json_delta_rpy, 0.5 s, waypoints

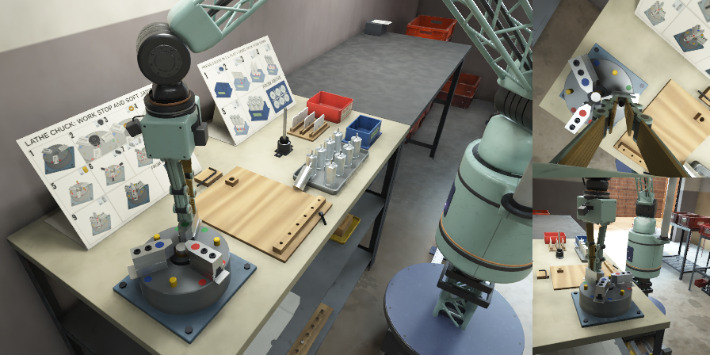R 594 700 158, 0 0 -100, 50 -86 0, 18. Base. Camera 94 1133 701, 45 -67 -58, -83 -56 1

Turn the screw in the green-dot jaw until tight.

{"arm": {"position": {"x": 0.0, "y": -0.3, "z": 0.2}, "rotation": {"roll": 0.0, "pitch": 0.0, "yaw": 46.5}}, "base": {"forward": 0.0, "left": 0.6, "turn_left": 0.0}}
